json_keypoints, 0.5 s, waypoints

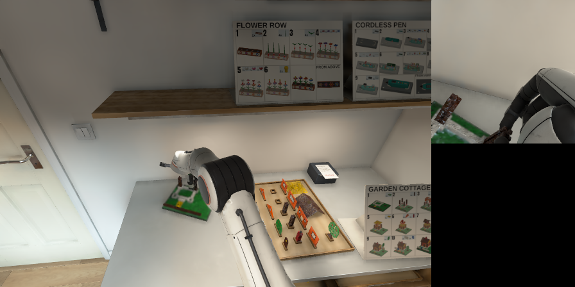R 808 186 69, 2 -1 -100, 91 -41 3, 2, tips 24 49 154, 26 81 157, 9 64 89, -14 61 80, -31 60 72. Base. Camera 32 150 823, 84 -7 -54, -9 -100 0
{"arm": {"points": [805.1, 187.8, 188.8, 797.7, 191.1, 68.6, 818.1, 181.8, 69.2], "thumb": [24.1, 48.7, 154.0], "index": [25.7, 80.6, 156.6], "middle": [9.4, 64.2, 88.8], "ring": [-14.2, 60.7, 79.7], "little": [-31.3, 59.8, 72.3]}, "base": [0.0, 0.0, 0.000]}

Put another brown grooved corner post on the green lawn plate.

{"arm": {"points": [804.8, 187.4, 187.0, 793.2, 192.7, 66.6, 822.1, 179.6, 67.4], "thumb": [24.0, 40.8, 155.1], "index": [24.6, 89.6, 156.7], "middle": [9.4, 63.2, 91.8], "ring": [-14.2, 59.7, 81.7], "little": [-31.3, 58.8, 74.3]}, "base": [0.0, -0.1, 0.000]}
